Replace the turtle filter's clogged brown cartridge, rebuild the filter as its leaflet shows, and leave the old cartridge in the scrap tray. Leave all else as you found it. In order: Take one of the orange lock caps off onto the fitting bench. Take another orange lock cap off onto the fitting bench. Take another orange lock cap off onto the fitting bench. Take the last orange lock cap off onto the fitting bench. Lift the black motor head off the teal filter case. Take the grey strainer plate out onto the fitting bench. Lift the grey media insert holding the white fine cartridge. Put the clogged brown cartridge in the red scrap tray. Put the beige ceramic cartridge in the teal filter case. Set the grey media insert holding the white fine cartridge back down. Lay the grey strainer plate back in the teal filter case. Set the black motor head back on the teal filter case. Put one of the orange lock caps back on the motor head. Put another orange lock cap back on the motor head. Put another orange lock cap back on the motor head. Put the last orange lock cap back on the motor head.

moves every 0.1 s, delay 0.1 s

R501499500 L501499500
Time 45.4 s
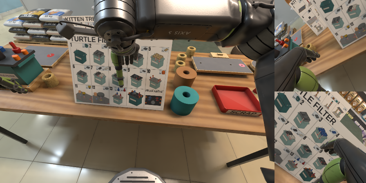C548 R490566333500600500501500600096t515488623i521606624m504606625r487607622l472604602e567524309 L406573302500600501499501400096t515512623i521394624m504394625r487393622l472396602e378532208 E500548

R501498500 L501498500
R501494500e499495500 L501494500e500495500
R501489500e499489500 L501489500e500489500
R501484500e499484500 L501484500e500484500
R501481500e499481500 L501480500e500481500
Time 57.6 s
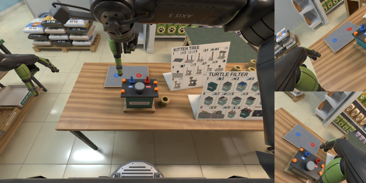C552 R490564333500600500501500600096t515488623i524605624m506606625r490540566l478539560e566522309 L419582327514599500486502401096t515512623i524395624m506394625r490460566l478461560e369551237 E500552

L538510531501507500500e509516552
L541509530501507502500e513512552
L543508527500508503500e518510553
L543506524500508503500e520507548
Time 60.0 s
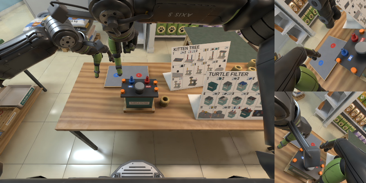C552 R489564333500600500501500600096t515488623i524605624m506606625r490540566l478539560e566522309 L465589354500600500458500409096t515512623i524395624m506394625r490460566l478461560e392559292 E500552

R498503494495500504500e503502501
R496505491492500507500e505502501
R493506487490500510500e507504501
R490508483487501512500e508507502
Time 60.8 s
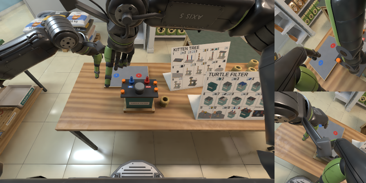C552 R479569318466587463497538592096t515488623i524605624m506606625r490540566l478539560e572527310 L465590354500600500459500409096t515512623i524395624m506394625r490460566l478461560e392559292 E500552

R482488471470508524500e516514501
R482480473467511525500e518514500
R483471477464513526500e519517500
R485462483461516527500e520517499
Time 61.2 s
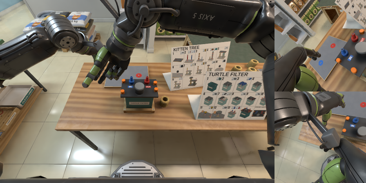C552 R469559306433544440489574566096t515488623i524605624m506606625r490540566l478539560e579532310 L465590354500600500458500409096t515512623i524395624m506394625r490460566l478461560e392559292 E500552

R489455493458518528500e520519498
R494450505455520528500e523519496
R501447518452522527500e522519495
R507447530450523526500e522517494
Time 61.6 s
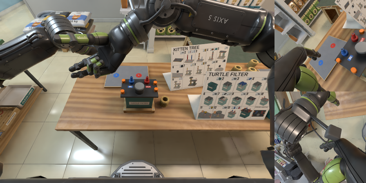C552 R465540307414483452469592523096t515488623i524605624m506606625r490540566l478539560e586537309 L465590354500600500458500409096t515512623i524395624m506394625r490460566l478461560e391559292 E500552

R514452540449524526500e519517494
R520460548448524525500e517516494
R527472554448524523500
R534486558447524521500
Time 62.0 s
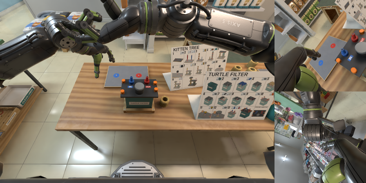C552 R473518331427436524432567470096t515488623i524605624m506606625r490540566l478539560e596544305 L465590354500600500459500409096t515512623i524395624m506394625r490460566l478461560e391559292 E500552

R540501560446524521500
R545516561443525521500e515515492
R549531561440525522500e512514493
R551543554439525523500e511512493
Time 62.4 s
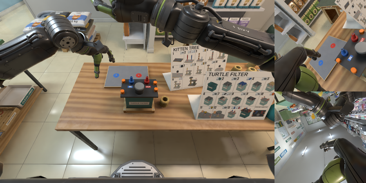C552 R490523357459462583409518464096t515488623i524605624m506606625r490540566l478539560e601548302 L465590354500600500459500409096t515512623i524395624m506394625r490460566l478461560e391559292 E500552

R552551543440525525500e510511493 Le501498501
R550557529443525524500e510511493
R547559516447525523500e508509494
R542557503451525521500
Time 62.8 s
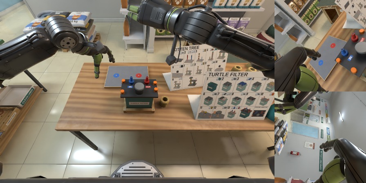C552 R516553375497544590408464514096t515488623i524605624m506606625r490540566l478539560e607554298 L465590354500600500459500409096t515512623i524395624m506394625r490460566l478461560e391559292 E500552

R538555494455525518500
R533547486459524515500
R528542481463522512500
R523535479468520510500
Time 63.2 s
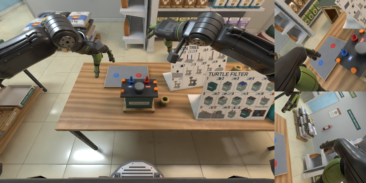C552 R530576368505589546431470565096t515488623i524605624m506606625r490540566l478539560e610557295 L465589354500600500459500409096t515512623i524395624m506394625r490460566l478461560e391559292 E500552

R520528478472518508500
R516523479476515506500
R513517481481512504500
R510512484485510503500
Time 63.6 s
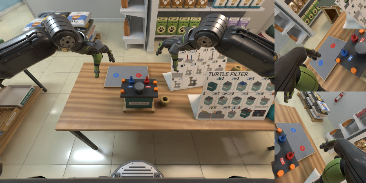C552 R538587358501599511451491587096t515488623i524605624m506606625r490540566l478539560e612559293 L465590354500600500459500409096t515512623i524395624m506394625r490460566l478461560e391559292 E500552

R507508487489507502500
R503504492494504501500
R501501496
R500500498499500499500
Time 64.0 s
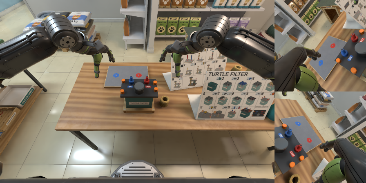C552 R539590355499600501457499590096t515488623i524605624m506606625r490540566l478539560e613559293 L465590354500600500459500409096t515512623i524395624m506394625r490460566l478461560e391559292 E500552

R500499499
R499498500500500500500
R499499500t500503501i500496501m500496500 Lt500497501i500504501m500504500
R496504502t500512501i500485501m500488500 L504504497500502500500t500488501i500515501m500512500
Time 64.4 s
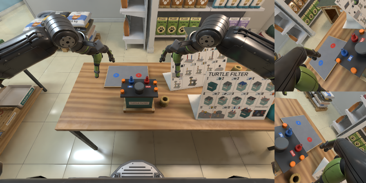C552 R539590355500600500457500590096t515488623i524604625m506606625r490540566l478539560e613559293 L465590354500600500459500409096t515512623i524396625m506395625r490460566l478461560e391559292 E500552

R492512505m500488500 L509512496500504500500m500512500
R485522510500501500500t500513500i500489500m500488500 L515522494500505500500t500487500i500511500m500512500
R479530515500502500500t500511500i500489500m500488500 L520530492500507500500t500489500i500511500m500512500
R477533517501502500500t500513500i500488500m500488500 L522534491500508500500t500487500i500512500m500512500
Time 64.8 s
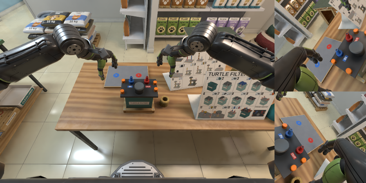C552 R533599359500600499459501591070t515504624i524588626m506590625r490540566l478539560e607563297 L471599352500600500452500412070t515496624i524412626m506410625r490460566l478461560e393563294 E500552

R477532516501502500500t500514500i500489500m500488500 L522533491501508500500t500486500i500511500m500512500
R482526512t500512500i500489500m500488500 L518526492501507500500t500488500i500511500m500512500
R487517508501501501500t500510500i500495500m501490500 L513517493500505500500t500490500i500505500m500507500
R494508504t500502500i500495500m501495500 L507509496t500498500i500505500m500505500
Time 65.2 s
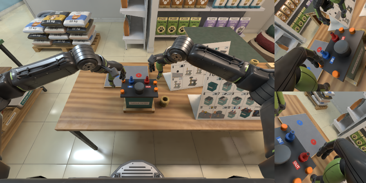C552 R526610365500600500460500592043t515518624i524575626m506576625r490540566l478539560e601568301 L478610349500600500444500417043t515483624i524425626m506424625r490460566l478461560e396568295 E500552

R498502500t500502500m500497500 Lt500498500m500503500
Rt500504499i500495499m500497499 Lt500495499i499505499m500504499
Rt500501500i500499500m500499500 Lt500499500i500501500m500502500
R500499499t500501500i500501500 Lt500499500i500499500
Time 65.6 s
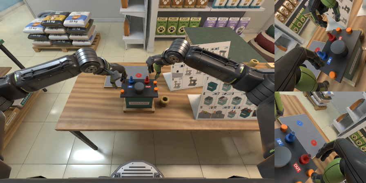C552 R525611366499600500461499592035t515521624i524571625m507572625r490540566l478539560e599570302 L479611349500600500443500418034t515478624i524429625m506428625r490460566l478461560e397570295 E500552

hold
Ri500501500 Li500499500
R501498498 L499498499
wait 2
L500499499
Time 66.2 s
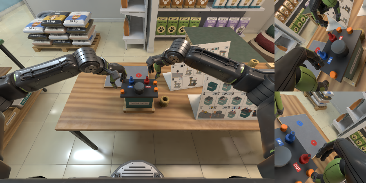C552 R525611366499600500461499592035t515522624i524572625m507572625r490540566l478539560e599570302 L479611349500600500443500418035t515478624i524428625m506428625r490460566l478461560e396570295 E500552

hold
R502500500 L501502500
R508504501500501500500 L502509500
R512512501e505501496 L504517501
R509523501 L505524502501501499500
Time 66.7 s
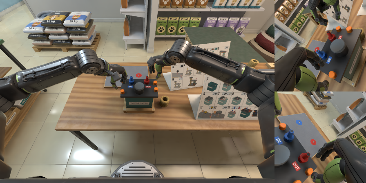C552 R527613366499600500461499592035t515522624i524572625m507572625r490540566l478539560e600570301 L479614350499600500443499418035t515478624i524428625m506428625r490460566l478461560e397571295 E500552

R504529500 L505527502
R500529498 L503525501500500500500
R499521499 L501518500
R500515499 L500513499
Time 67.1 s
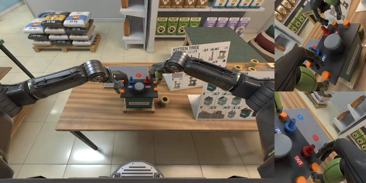C552 R529625366499600500461500592035t515522624i524572625m507572625r490540566l478539560e601574299 L481625351500600500442500418035t515478624i524428625m506428625r490460566l478461560e399576295 E500552

R500509498 L500508499
R500503499 L500504498
R500500499
L499499499
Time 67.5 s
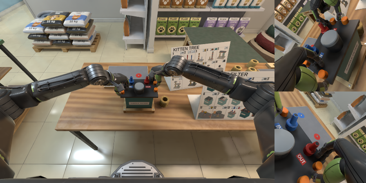C552 R529628366499600500461499592035t515522624i524572625m507572625r490540566l478539560e600577299 L481629351500600500442500418035t515478624i524428625m506428625r490460566l478461560e399579294 E500552

hold
Rt500505500i500495500m500495500 Lt500495500i500505500m500505500
hold
Ri500495500m500495500 Li500505500m500505500
Rt500504500i500495500m500495500 Lt500496500i500505500m500505500
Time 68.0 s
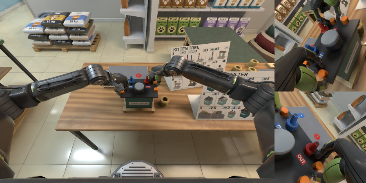C552 R529628366500600500461500592027t515526624i524568625m507568625r490540566l478539560e600577299 L480629351500600500442500418027t515474624i524432625m506433625r490460566l478461560e399579294 E500552

Rt500504500i500495500m500495500 Lt500496500i500505500m500505500
Rt500504500i500494500m500495500 Lt500496500i500505500m500505500
Rt500504500i500494500m500495500 Lt500496500i500506500m500505500
Rt500499500i500494500m500495500 Lt500501500i500506500m500505500
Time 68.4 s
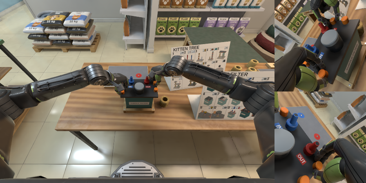C552 R529628366500600500461500592017t515529625i524561626m507562626r490540566l478539560e600577299 L480629351500600500442500418017t515471625i524439626m506439626r490460566l478461560e399579294 E500552

Ri500494500m500500499 Li500504500m500501500
Rt500505499i499498499m500497499 Lt500491498i499503498m500503498l501500499
Rt501515496i498495498m499494497r500500498l501501498 Lt501481495i498506497m500506497r500500497l501500497
Rt501520495i498494497m499492497r500500497 Lt502477493i498508497m500508496
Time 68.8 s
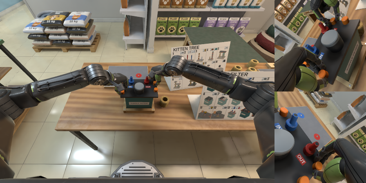C552 R529628366499600500461500592015t515529624i524558626m506561625r490540566l479539559e600577299 L480629351500600500442500418015t515470624i524440625m506441625r490460565l479461559e399579294 E500552

Rt501517495i499493497r500500497l501500497 Lt502480493i499509497r500500497l501500497
Rt501516495i499492497m500492497r500500497l501500497 Lt501480493i499511496m500509496r500500497l501500497
Rr500500497 Li498511496m499510496r500500497
Rt501516495i498492497m500491497r500500497l500500498 Lt501480493r500500497l500500498
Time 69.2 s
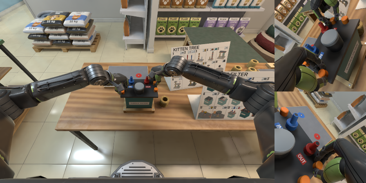C552 R529629366500600500461500592013t516531624i524558625m506560625r490540562l479539556e601577299 L480629351500600500443500418013t516469624i525441625m506441625r490460562l479461556e399579294 E500552

Rt501517494r500500497l500500498 Lt501478492i497511496m499510495r500500497l500500498
Rm500491496l500500498 Li498512496l500499498
Rt501518494i498491497r500501497l500501498 Lr500499498l500499498
Rl500501498
Rt501519494m499491496l500501498
Rr499501499 Lt502477492m500509496r499499499l500499499
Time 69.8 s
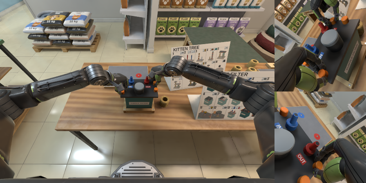C552 R529629366500600500461499592013t516531624i524558625m506560625r490541557l478541552e601577299 L480629351500600500443500418012t516469624i524441625m505442625r491460558l479460552e399579294 E500552

Rt501520493l500501499
Ri498490496r500501499
R500497499t501521493m500490496r500501499 Lr500499499l500499499
R500496499r500502499 L501497499
R500494499t501522492m500490495 L501495499
R500492499t501523492i498489496 L501493499r500498499
R500490499500500500500m499489495 L501491499
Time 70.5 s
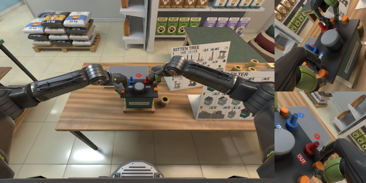C552 R529628366500600500461500592013t516531624i524558625m506560625r490543556l478542551e601577298 L480629350500600500443500418012t516469624i524441625m505442625r490458556l478458551e399578294 E500552

R500488499 L501489499
R500494498 L500492499
R500497499 L500497499
hold
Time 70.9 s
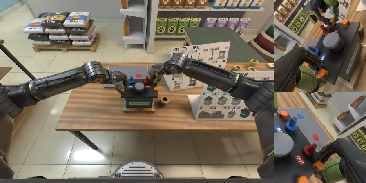C552 R529625367500600500461500592012t514532624i524558625m505560625r490543556l478542551e601575299 L481625351500600500442500418012t515468624i525441626m505442625r490457556l478458551e399577295 E500552

hold
hold
hold
hold
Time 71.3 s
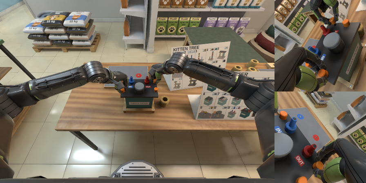C552 R529625366500600500461500592012t514532624i524558625m505560625r490543556l478542551e601575299 L481626351500600500442500418012t515468624i525441626m505442625r490457556l478458551e399577295 E500552

R501500499
Li497513495
R500500498
R500499498 L500499498
hold
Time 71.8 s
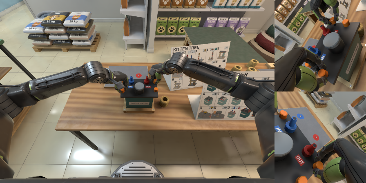C552 R529625366500600500461500592012t514532624i524558625m505560625r490543556l478542551e601575299 L481626351500600500442500418012t515468624i525441626m505442625r490457556l478458551e399577295 E500552

hold
R500492499t502519494i498491497m500490496 L499494498t503481493i497511496m501507497e498494501
R499485498t501515495i499493497m501492497 L497490497t502484495i497510497m501505498
R498481494t501512496i499494498m501494497 L494490493t502487496i498508497m501504498
